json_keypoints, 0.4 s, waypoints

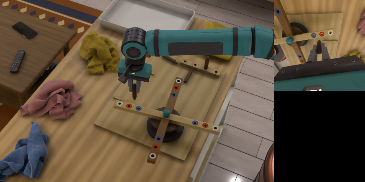R 890 1 170, -1 0 -100, 99 -14 -1, 15. Camera 788 1028 1348, 6 -65 -76, -99 -11 2
{"arm": {"points": [890.4, 1.0, 290.0, 872.3, 3.8, 170.2, 906.9, -1.1, 169.9]}}

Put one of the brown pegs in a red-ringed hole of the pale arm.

{"arm": {"points": [908.6, 18.1, 275.0, 898.3, 21.8, 155.0, 918.2, 17.4, 154.9]}}
